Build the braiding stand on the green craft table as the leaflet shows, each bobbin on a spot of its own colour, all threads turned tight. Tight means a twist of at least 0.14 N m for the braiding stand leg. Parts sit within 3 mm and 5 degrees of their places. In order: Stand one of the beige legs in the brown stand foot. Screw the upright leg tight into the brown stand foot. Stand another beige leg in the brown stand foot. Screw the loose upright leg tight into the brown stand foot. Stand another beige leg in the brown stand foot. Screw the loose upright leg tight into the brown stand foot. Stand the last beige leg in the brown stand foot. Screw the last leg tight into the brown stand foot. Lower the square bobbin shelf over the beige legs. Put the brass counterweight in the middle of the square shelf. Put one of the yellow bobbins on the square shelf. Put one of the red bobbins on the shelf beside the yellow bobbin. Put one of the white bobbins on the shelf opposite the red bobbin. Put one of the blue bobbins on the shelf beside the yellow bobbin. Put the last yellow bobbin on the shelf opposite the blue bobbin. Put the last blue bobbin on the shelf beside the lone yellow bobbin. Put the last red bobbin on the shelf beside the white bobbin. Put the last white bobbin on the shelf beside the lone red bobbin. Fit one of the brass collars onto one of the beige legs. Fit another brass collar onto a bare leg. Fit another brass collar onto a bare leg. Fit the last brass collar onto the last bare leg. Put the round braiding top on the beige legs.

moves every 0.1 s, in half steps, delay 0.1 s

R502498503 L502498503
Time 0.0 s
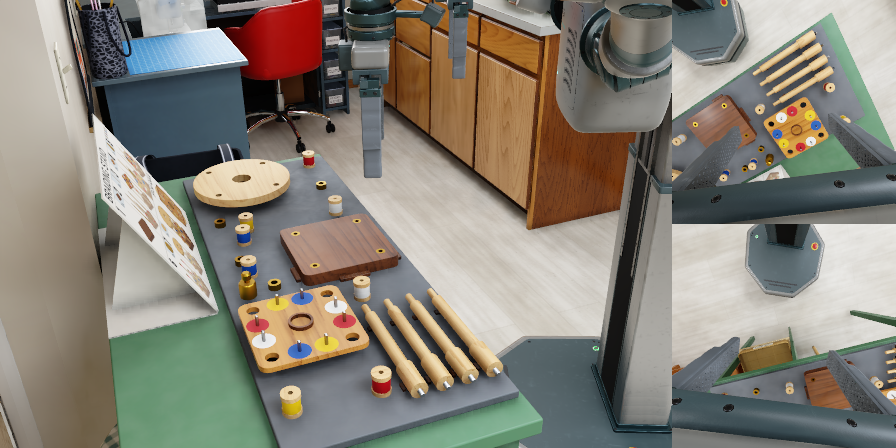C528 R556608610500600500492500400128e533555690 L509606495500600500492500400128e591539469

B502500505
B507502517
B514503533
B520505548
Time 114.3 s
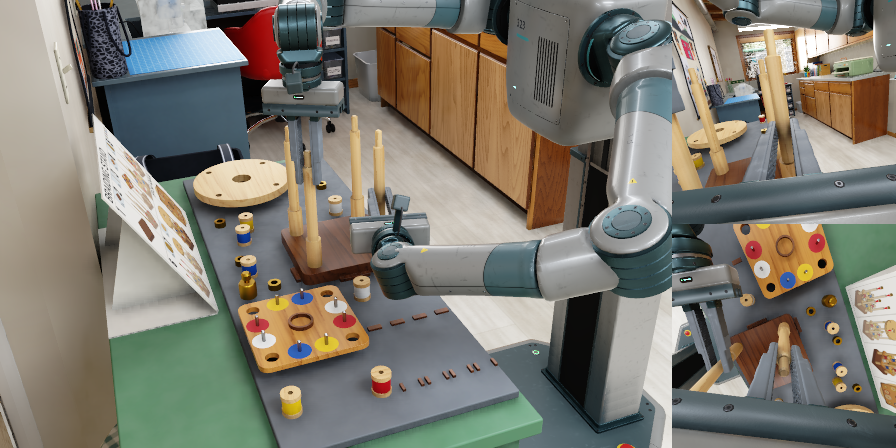C528 R482634537500600500406500533019e489575622 L513648550494500600600500506018e591621449

R502500506498654501500
R504500505498654501500
R504500505500654500500e504484499
R504500505500654500500
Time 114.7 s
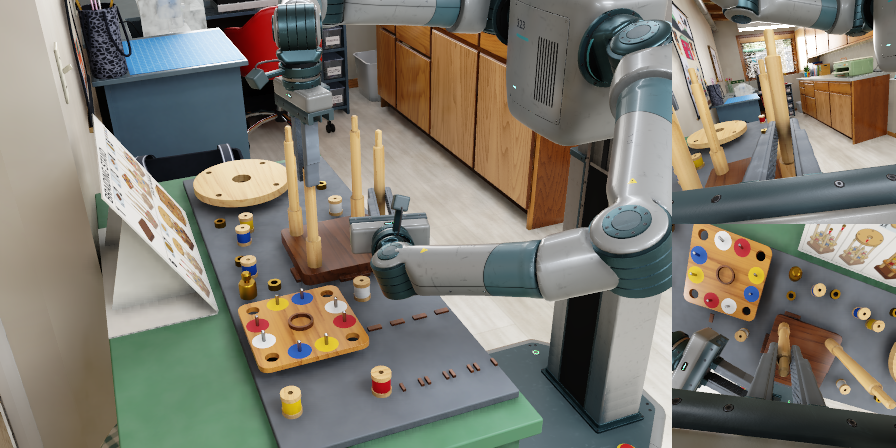C528 R482635537500600500461500592019e489573623 L513648550494500600600500506018e591621449

R504500505500654500500
R504500505500654500500
R505500503500654500500
R505498503500654500500
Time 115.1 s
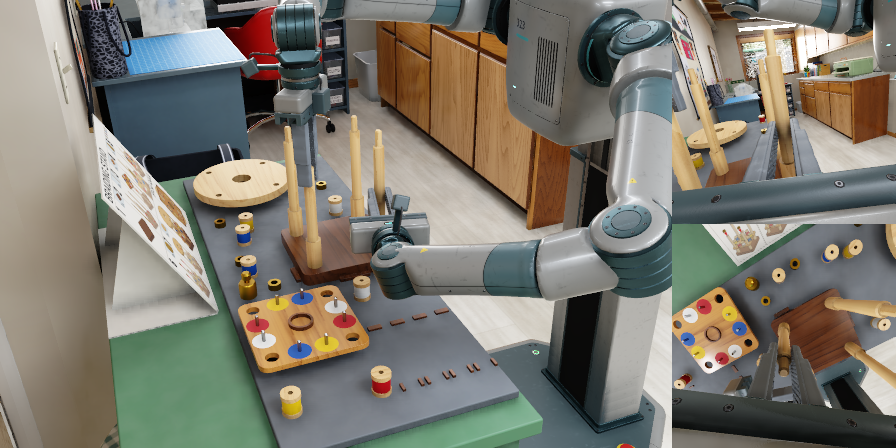C528 R482635538500600500543500591019e490570623 L513648550494500600600500506018e591621449

R505498503500646500500
R505498503500608500500
hold
hold
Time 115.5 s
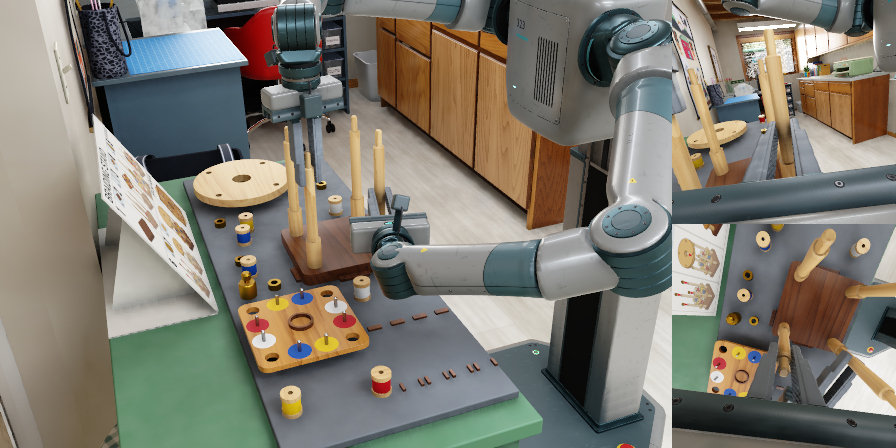C528 R482635538500600500590500544019e490568623 L513648550494500600600500506018e591621450

hold
hold
hold
R504498502501500502512
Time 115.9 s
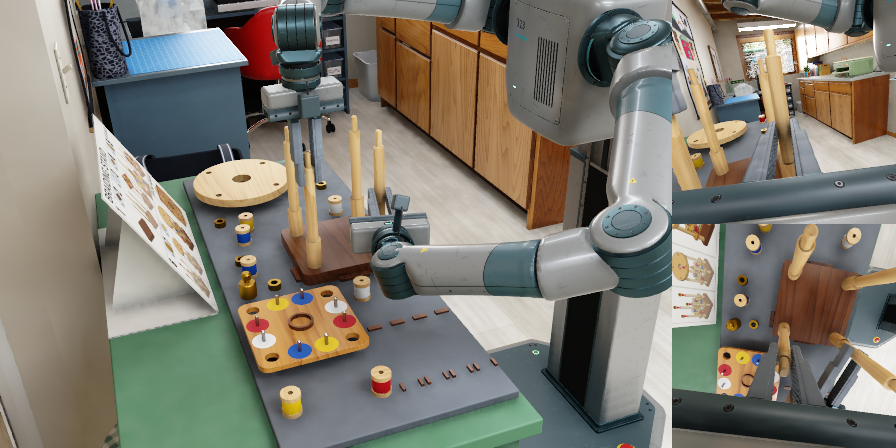C528 R482635538500600500594500533019e490567623 L513648550494500600600500506018e591621449

R504498502501494502500
R502498503501456502500
R502498503500410500500
R502500503500374500500
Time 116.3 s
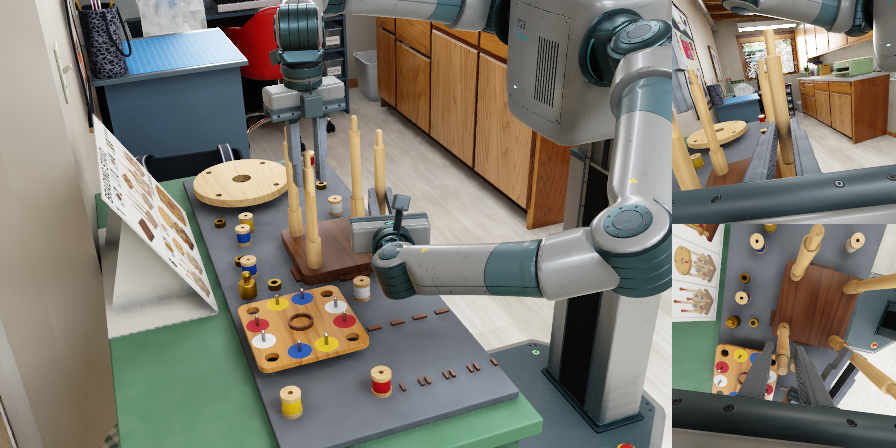C528 R482635538499600500590500544031e490567623 L513648550494500600600500506018e591621449

R501498504500356500500
R501498504500350500500
R502498503500346500500
R502498503500346500500
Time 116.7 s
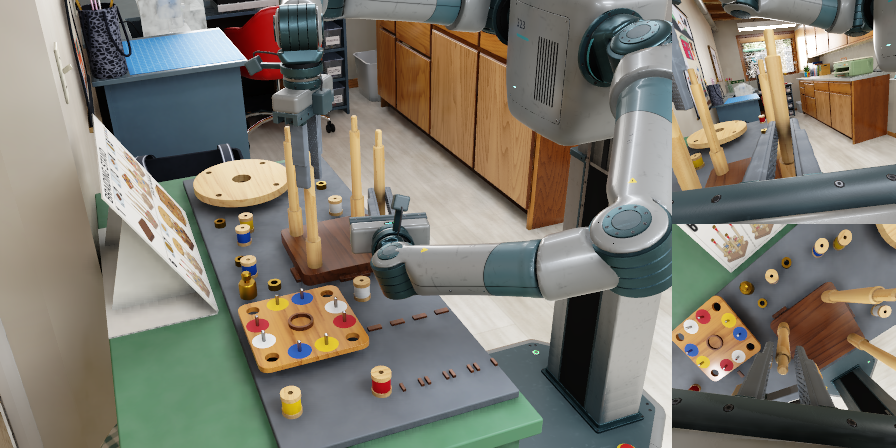C528 R482635538500600500535500594031e490570623 L513648550494500600600500506018e591621449

R501498502500346500500
R501498502500346500500
R501498502500346500500
R502498503500346500500
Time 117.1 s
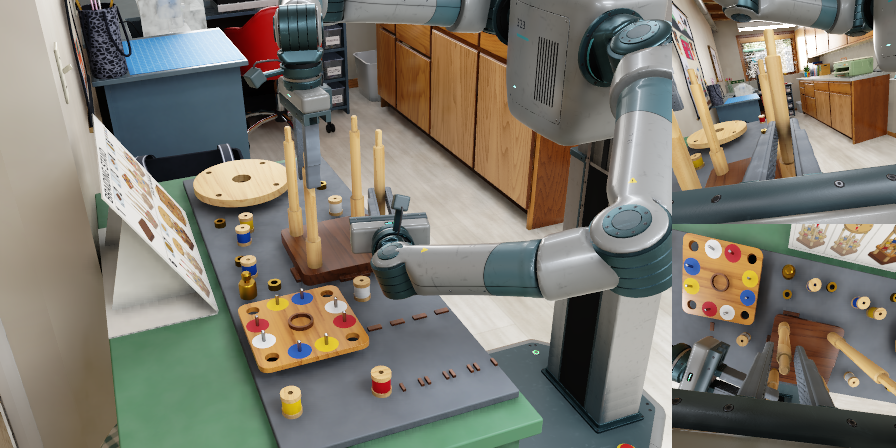C528 R482635538500600500454500589031e489572623 L513648550494500600600500506018e591621449

R501498504501346502500
R501498504501346502500
R502498503500346500500
R502498503500346500500
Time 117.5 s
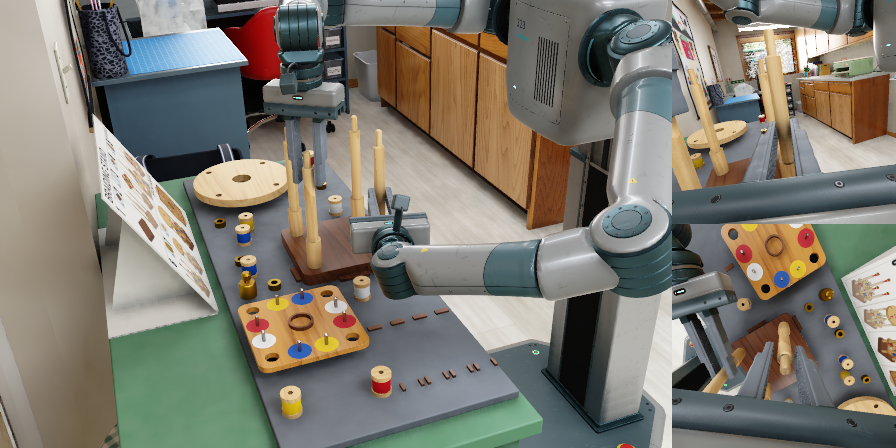C528 R482635538499600500406499535031e489574623 L513648550494500600600500506018e591621449

R502498503500346500500
R501498504500346500500
R502498503502346499500
R502498503502346499500
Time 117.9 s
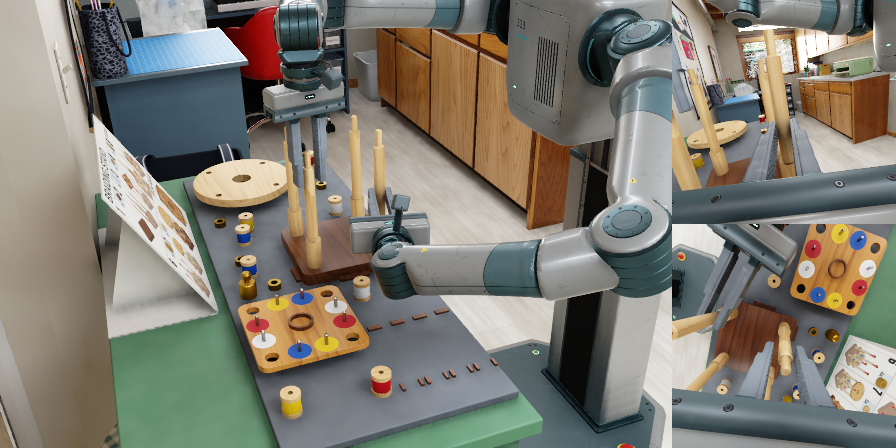C528 R482635538499600500411499454031e489576623 L513648550494500600600500506018e591621449

R501498502500346500500
R501498502500346500500
R500498503501348502500
R501498504501348502500
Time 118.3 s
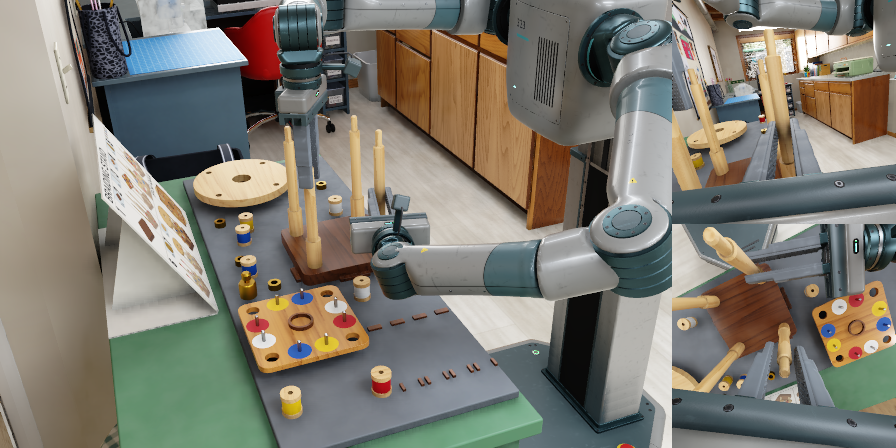C528 R482635538500600500485500401031e489577622 L513648550494500600600500506018e591621449

R502498503501346502500
R502498503500346500500
R502498503500354500469
R502498503500394500500
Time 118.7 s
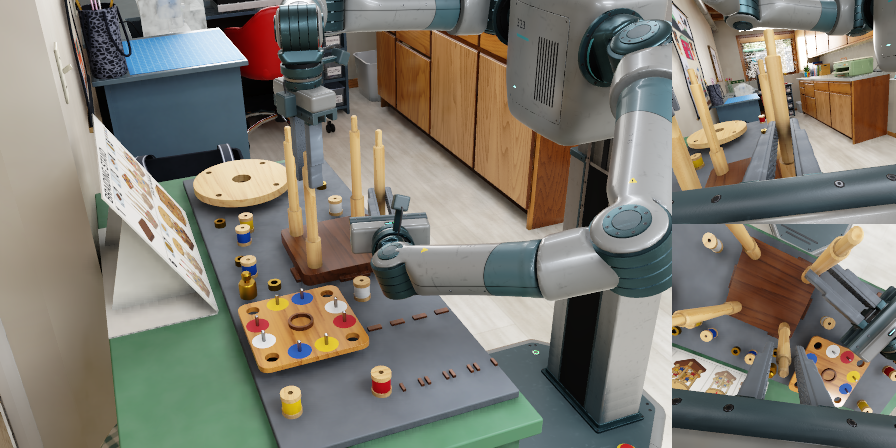C528 R482635538499600500563500422031e489578622 L513648550494500600600500506018e591621449

R502498503500446500500
R502498503500520500500
R502498503500582500500
R502498503500624500500
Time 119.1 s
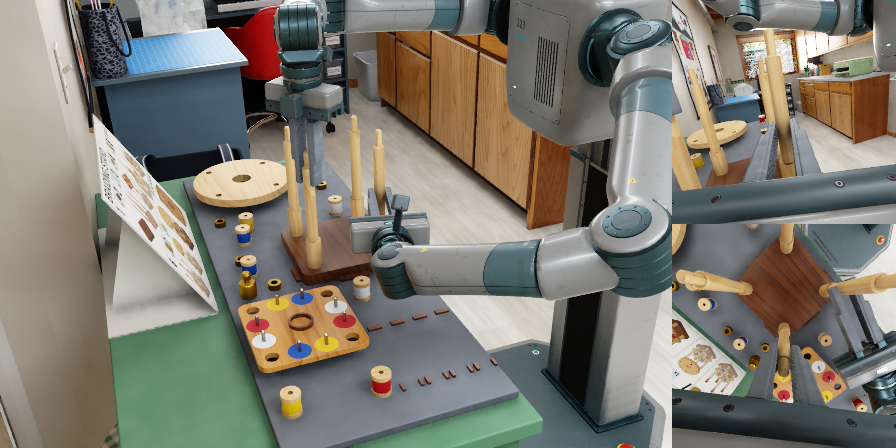C528 R482635538499600500580500440019e489578622 L513648550494500600600500506018e591621449

R502498503500644500500
R502498503500650500500
R502498503500654500500
R501498504500654500500
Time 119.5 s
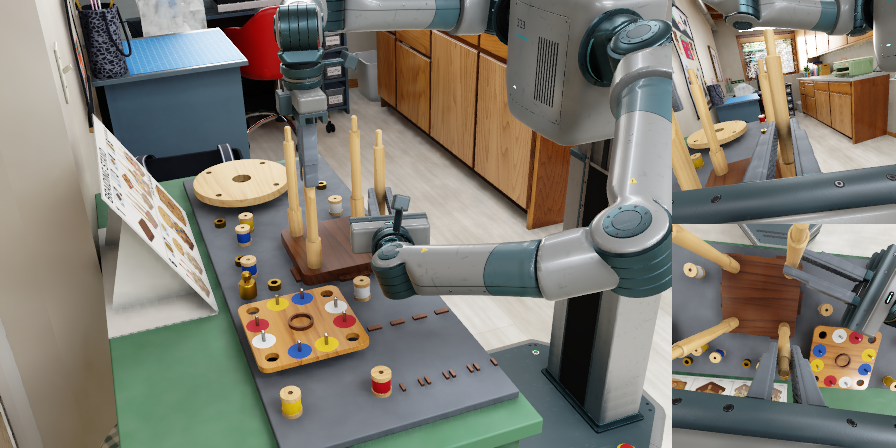C528 R482635538499600500517500401019e489578622 L513648550494500600600500506018e591621449

R501498504500654500500
R501498504498654501500
R501498504498654501500
R502498506498654501500
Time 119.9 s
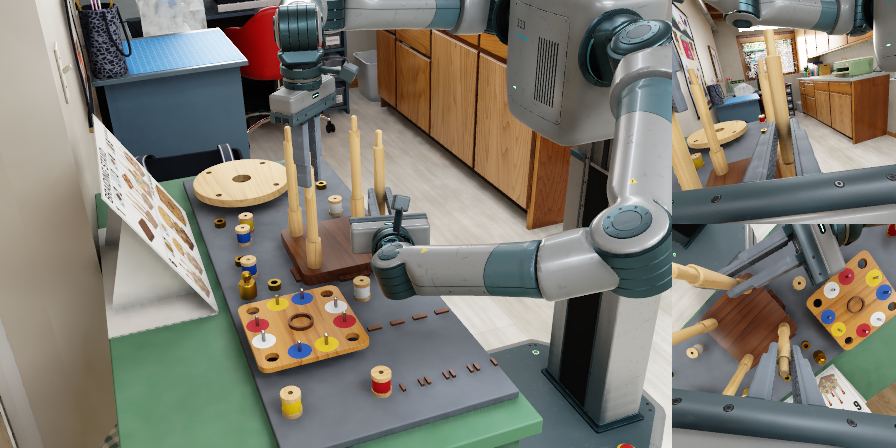C528 R482635537500600500438500422019e489577622 L513648550494500600600500506018e591621449

R502498506498654501500
R502500506498654501500
R502500506498654501500
R502500506498654501500
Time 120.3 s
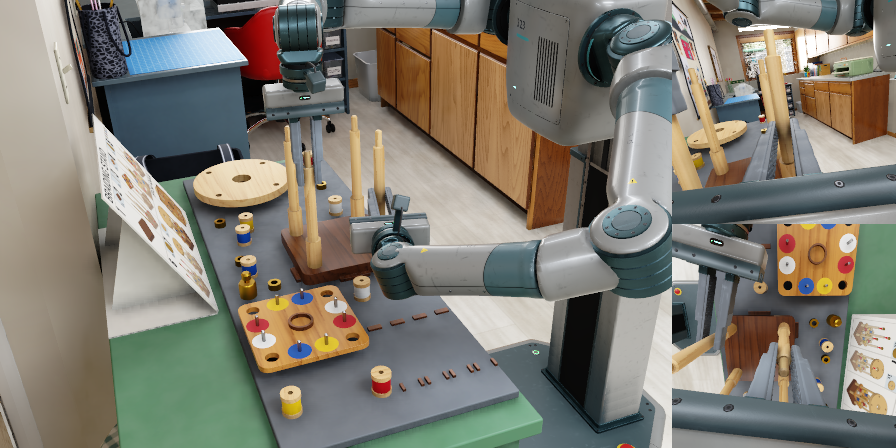C528 R482635537500600500400500493019e489575622 L513648550494500600600500506018e591621449

R502500506498654501500
R502500506498654501500
R504500505498654501500
R505500506498654501500
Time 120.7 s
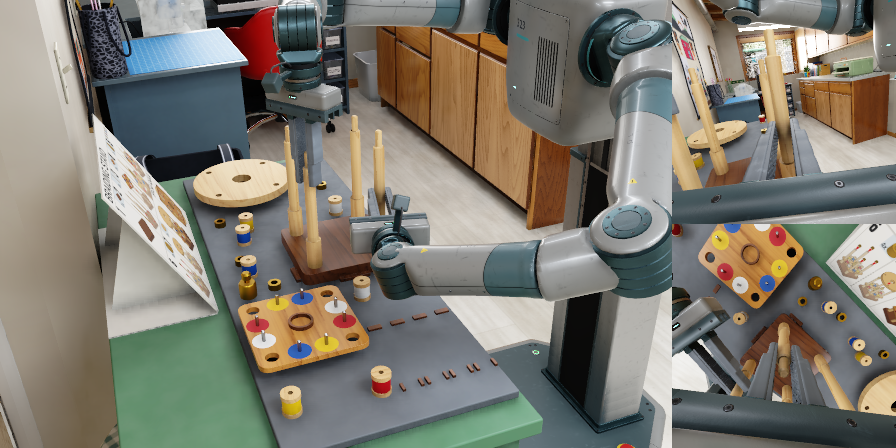C528 R482635537500600500428500570019e489574622 L513648550494500600600500506018e591621449

R504500505498652501500
R504500505500644500500
R504500505500634500500
R504500505500620500500
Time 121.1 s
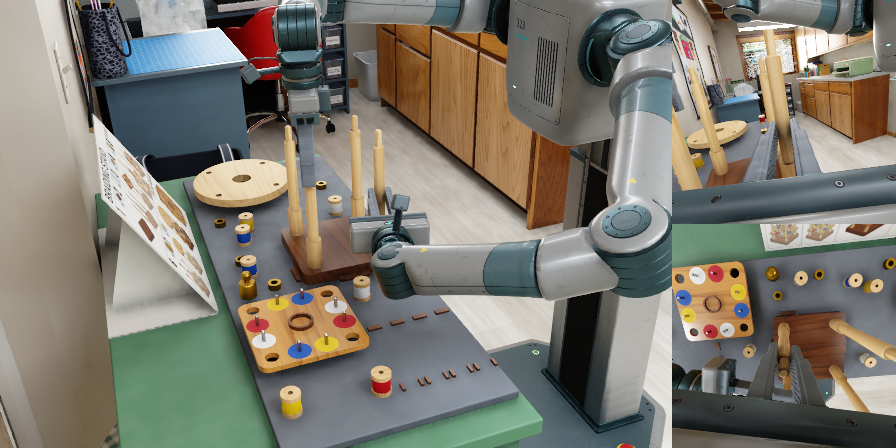C528 R482635538500600500501500600019e489572623 L513648550494500600600500506018e591621449

R505500503500606500500
R504498505500584500500
R501498504500564500500
R501498504500540500500
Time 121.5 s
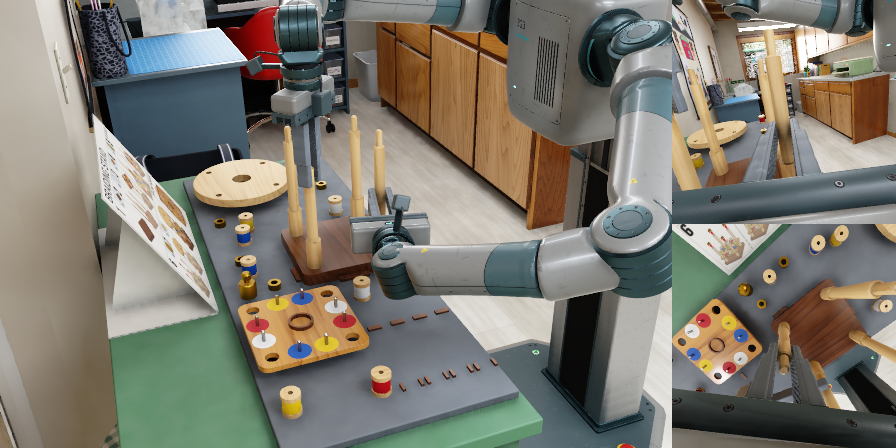C528 R482635537500600500553500585019e490571623 L513648550494500600600500506018e591621449

R502498506500522500500
hold
hold
hold
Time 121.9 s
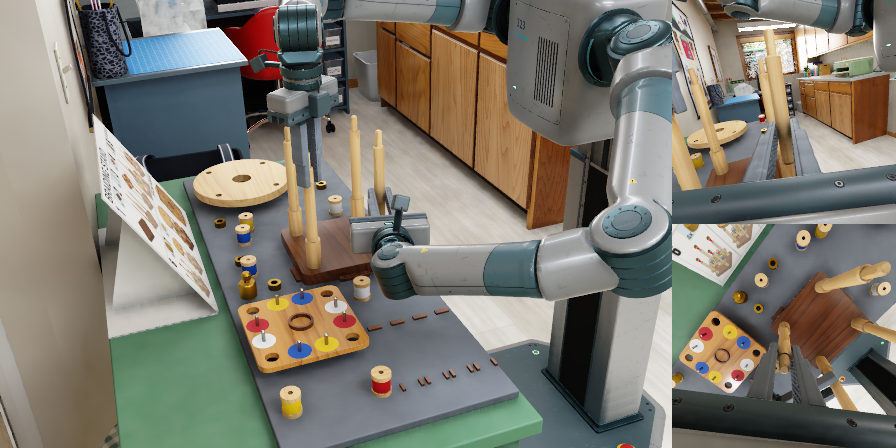C528 R482635537500600500563500578019e490570623 L513648550494500600600500506018e591621450

hold
R502498503500500500500
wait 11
R502498503500500500517
L502500503
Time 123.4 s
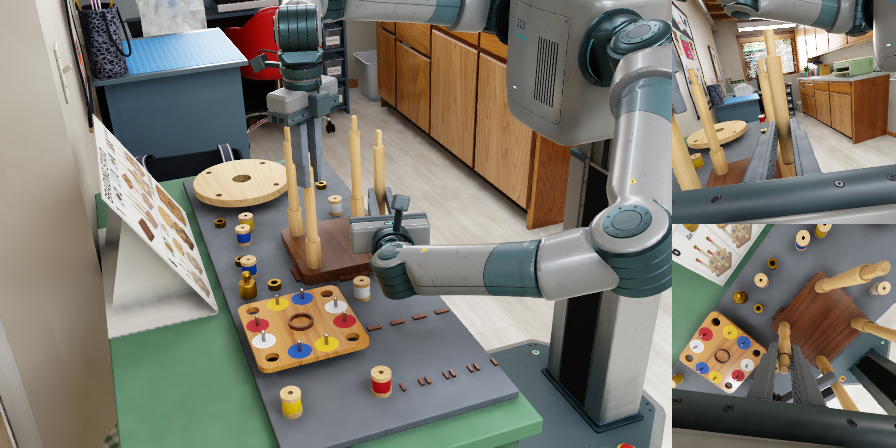C528 R482635537500600500563500578023e490570623 L513648550494500600600500506018e591621450

L501502502502500499500
L501506502
L501508502
L500510503
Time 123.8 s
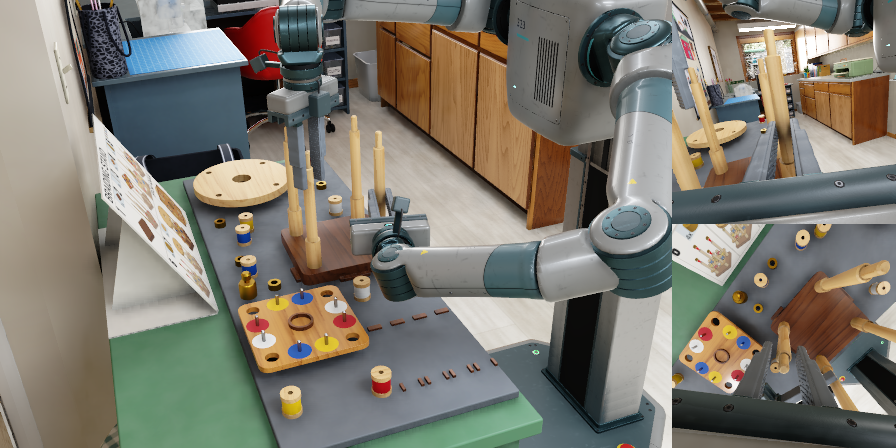C528 R482635537500600500563500578036e490571622 L513648550495500600600500505018e591621450

L500512503
L501510504
L502508503
L502506503
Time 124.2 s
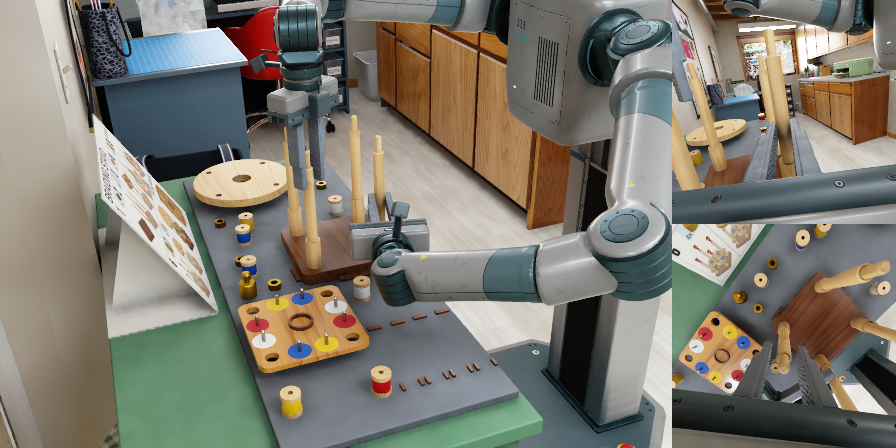C528 R482635537500600500563500578036e490571622 L513650550494499600600500506019e590622450

L502504503
L502504503
L502498503
hold
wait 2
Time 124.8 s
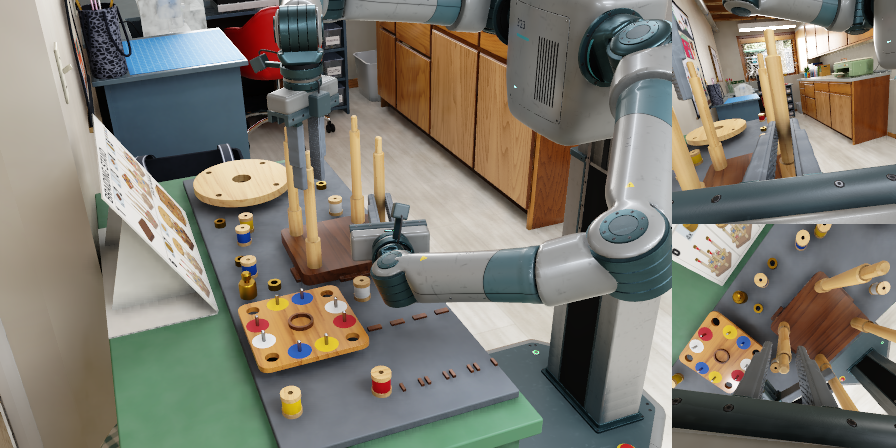C528 R482635537500600500563500578036e490571622 L513651550494499600600500506019e590623450

hold
hold
R502478503500476500500
R502460503500450500500
R502442503500412500500
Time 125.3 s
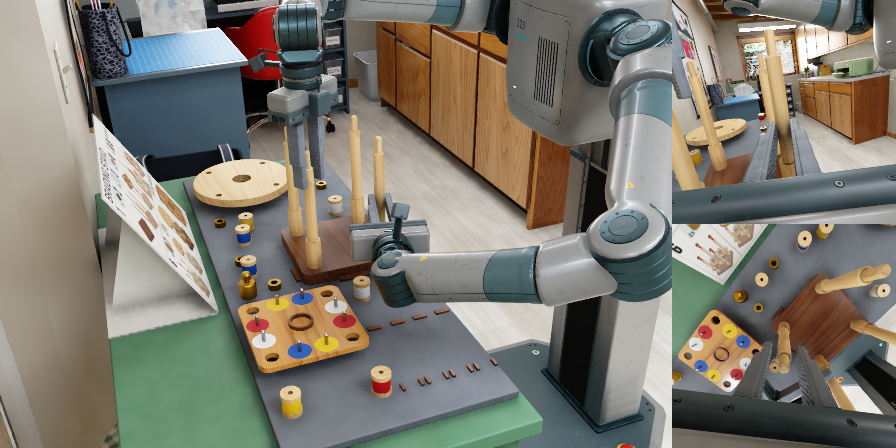C528 R482634537500600500559500581036e490570622 L513651550494499600600500506019e590623450

R502434503500382500500
R502430503500362500500
R505430503500354500503
R516436508500350500500
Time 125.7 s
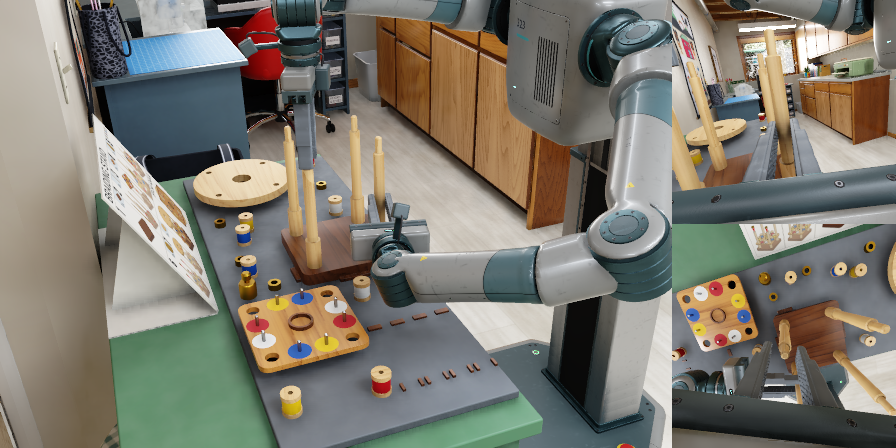C528 R482625537500600500511500599036e491567622 L513651550494499600600500506019e590623450

R531446514500350500500
R546464520500348500500
R556478522500348500500
R564490523500348500500e494500515
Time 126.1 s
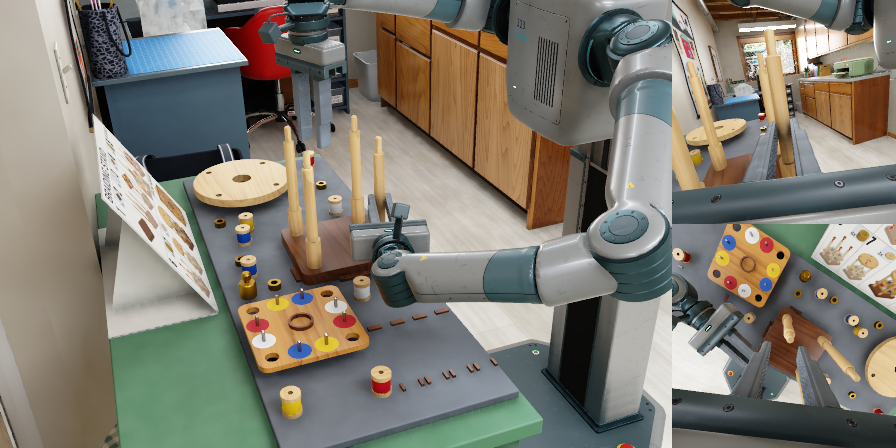C528 R487616539499600500427500569039e491564623 L513651550494499600600500506019e590623450

R567496524500348500500e497490515
R568496525502348499500
R567498526502348499500
R567498526502348499500e495508509
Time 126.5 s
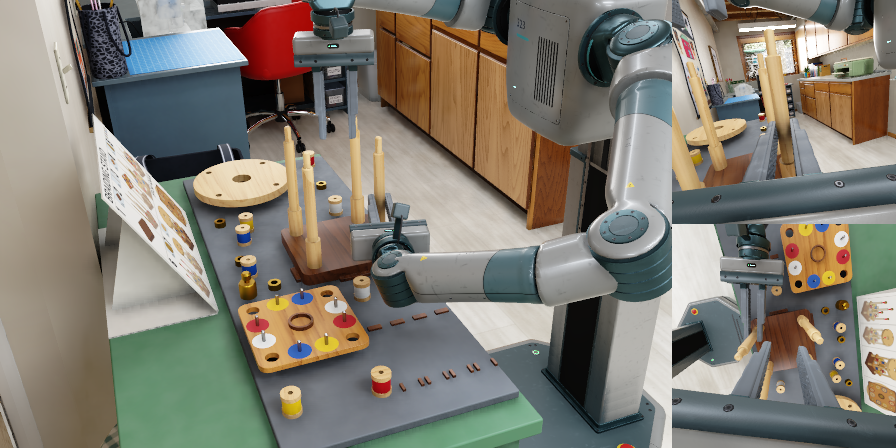C528 R497615542499600500400499493039e490563626 L513651550494499600600500506019e590623450

R568500525500350500500e497494510
R567502524500350500500e497498510
R564506523500350500500e497508502
R552516520502348499500
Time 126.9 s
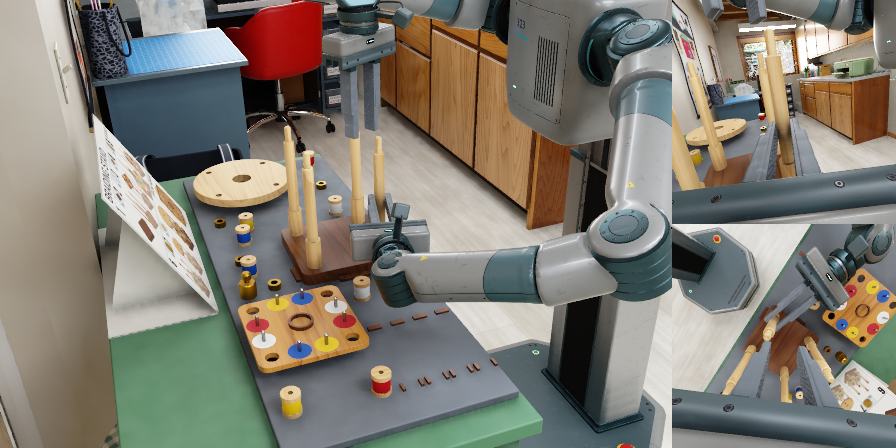C528 R507616545499600499437499422039e490562628 L513651550494499600600500506019e590623450

R538526516502348499497e493530498
R524534511502348499500e492538499
R513538507500348500500e492540499
R507542505500348500500
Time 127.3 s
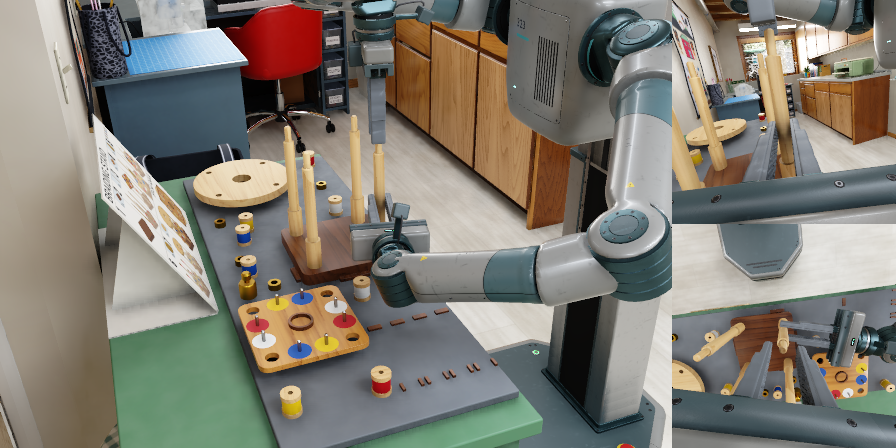C528 R513620547500600500515500401036e489566628 L513651550494499600600500506018e590623450

R504542505500350500500
R502544503501350502500
R502544503501352502500
R502542503500370500500
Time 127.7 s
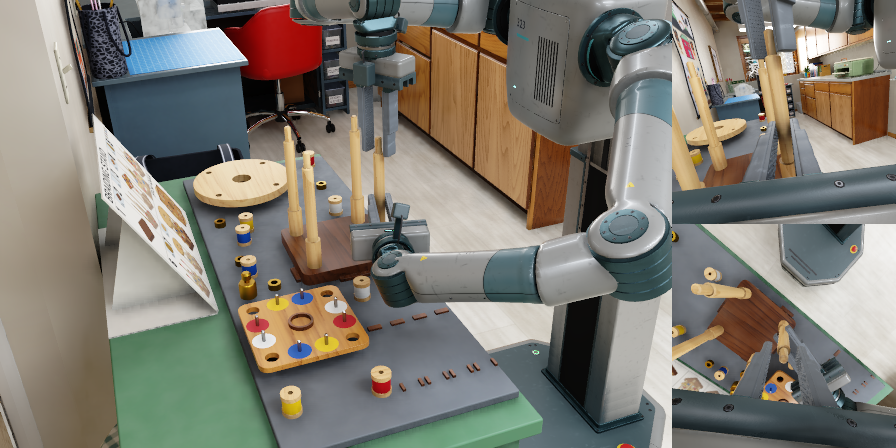C528 R513626548500600500576500435036e487574627 L513651550494499600600500506018e590623450

R502540503500396500500
R502528503500434500500
R501516502498464501500
hold
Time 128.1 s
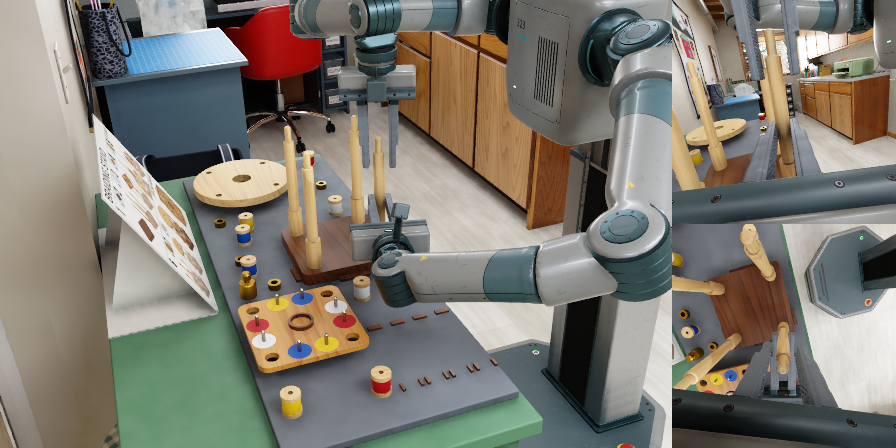C528 R513633548500600500600500494036e487580627 L513651550494499600600500506018e590623450

R502500503
hold
hold
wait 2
R500498503500502500464
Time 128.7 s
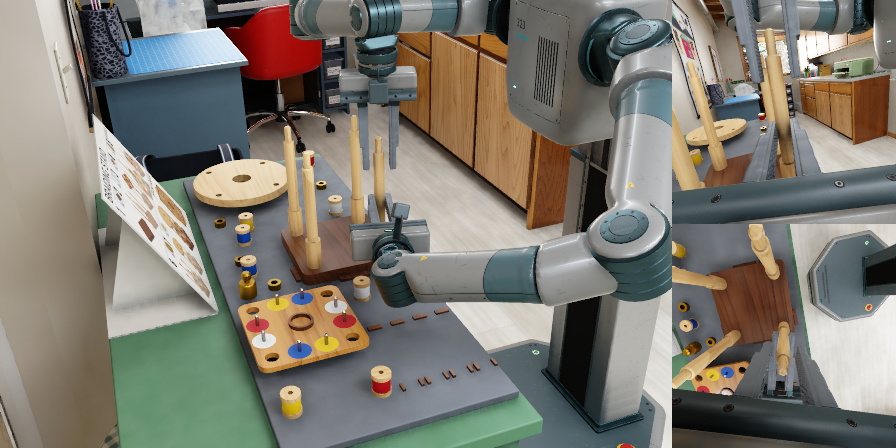C528 R513634548500600500600500498036e487581627 L513651550494499600600500506018e590623450

L502498503500500500521
R500498503502502499500
R502498503502510499500
R502498503500548500500
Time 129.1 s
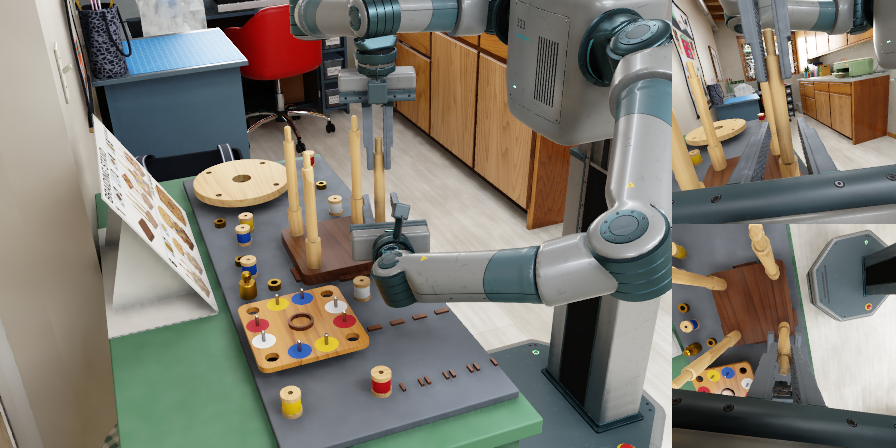C528 R513634547500600500600500497019e487581627 L513651550494499600600500506040e590623450

R502498503500592500500
R502498503500628500500
R502498503500644500500 L502498499
R502498503500650500500 L502496480
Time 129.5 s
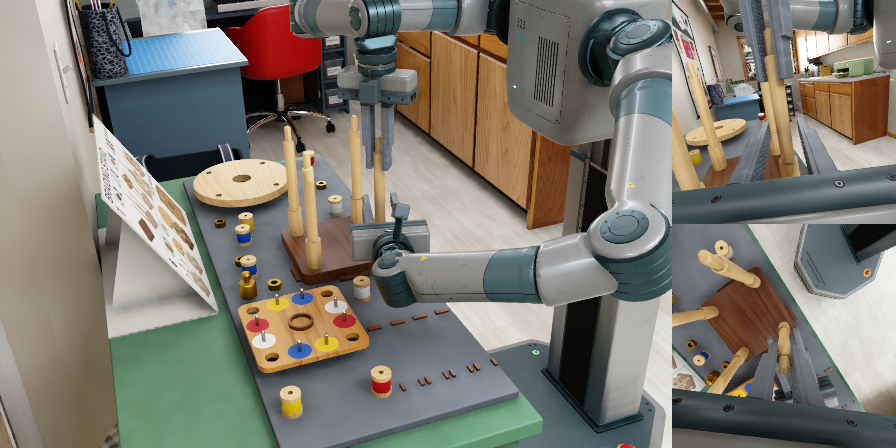C528 R513634548500600500587500451019e487580627 L513651550494499600600500506039e591623450

R502498503500654500500 L503494455497500500500
R502498503500654500500e503480498 L499492424494500499500
R502498503500654500500 L493492407492500499503
R502498503500654500500 L482496412479498496500
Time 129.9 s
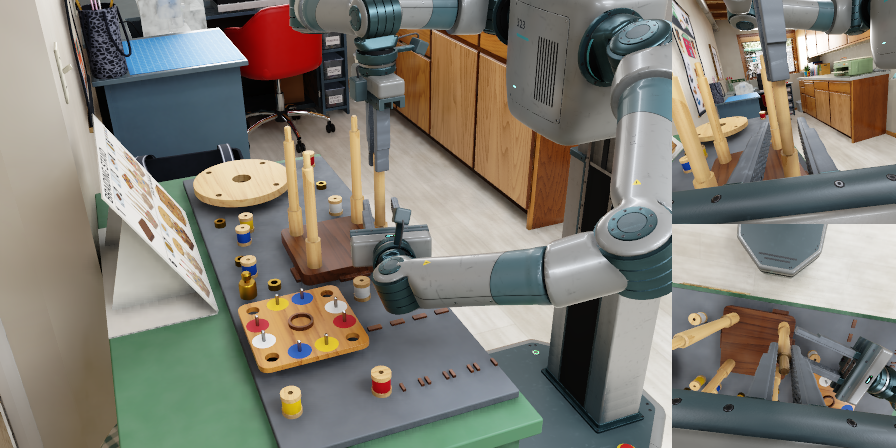C528 R513634548500600500523500403019e487578628 L513650542494501600600499506039e592621449

R502498503500654500500 L473502427467496493500
R504498502500654500500 L464506442458494492500
R504498502500654500500 L459508448453494491503e478430492
R504498502500654500500 L456508451451494490500e469428496
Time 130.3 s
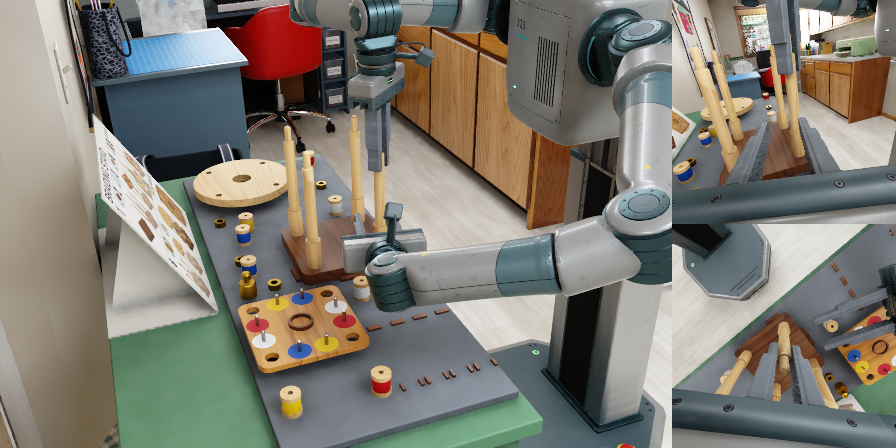C528 R513634548500600500443500418019e487574628 L508651530493518598600497508046e593614447

R504498502500654500500 L453508450450494491500e464428500
R501498502500654500500 L453508450450494491500e462432504
R501498502500654500500 L452508449450492491503e458434508
R501498502500654500500 L451506447450492491500e457430511
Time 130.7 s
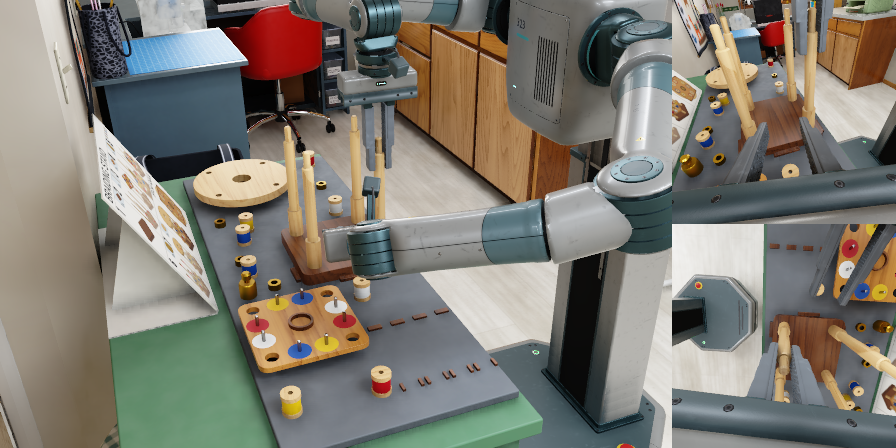C528 R513634548500600500401500487019e488571628 L501652522491543590599495512049e589603446

R503498500500654500500e505472503 L454506447450492491500
R501498502500654500500 L454506447450494491500
R501498502500654500500 L454504445450494491504
R501498502500654500500 L454504445450494491500
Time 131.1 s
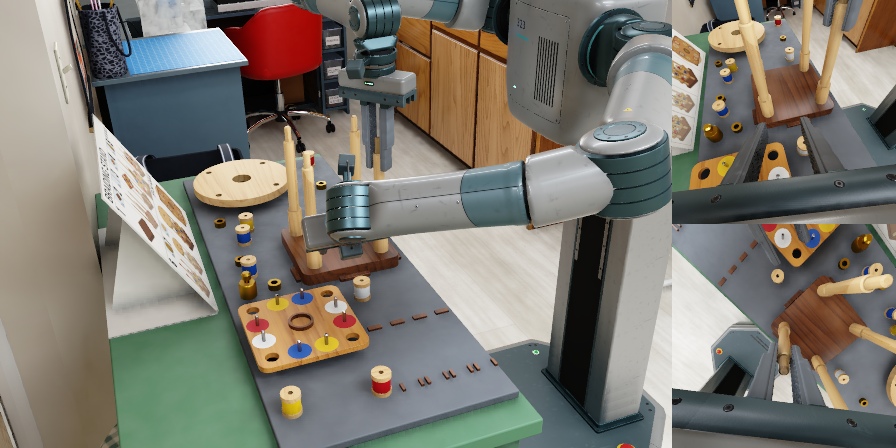C528 R513634548500600500424500565019e488566629 L493654514491566575598494517053e583592448

R501498502500654500500 L454504445450492491500
R501498502500654500500 L454504445450492491500
R501498502501654502500 L454502445450492491503
R501498502501654502500e513462497 L458506447450494491500
